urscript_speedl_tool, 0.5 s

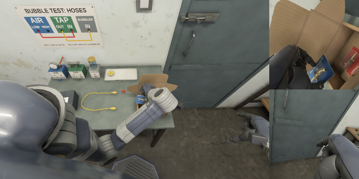R 373 452 145, -12 94 33, 57 -21 80, 72, tips 15 -12 123, 15 105 124, 6 43 74, -10 40 66, -21 39 59. L 54 561 334, -39 92 6, -16 0 -99, 24, tips 15 -20 124, 15 -73 125, 7 -45 63, -10 -43 56, -22 -42 51. Base. Head 26 55. Camera 705, 0 82 57, 100 0 0

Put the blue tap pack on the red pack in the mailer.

speedl(in_tool([-0.001, 0.000, 0.000, 0.00, 0.00, 0.00]), a=5) # right
rq_move(66) # right
set_thumb([0.000, 0.000, 0.000]) # right
set_index([0.000, 0.000, 0.000]) # right
set_middle([0.000, 0.000, 0.000]) # right
set_ring([0.000, 0.000, 0.000]) # right
set_little([0.000, 0.000, 0.000]) # right
speedl(in_tool([0.095, -0.028, -0.021, -0.13, 0.00, -0.30]), a=5) # left
rq_move(232) # left
set_thumb([0.000, 0.000, 0.000]) # left
set_index([0.000, -0.004, 0.001]) # left
set_middle([0.000, 0.000, 0.000]) # left
set_ring([0.000, 0.000, 0.000]) # left
set_little([0.000, 0.000, 0.000]) # left
set_base([0.000, 0.000, 0.000])
set_head([0.00, 0.00])
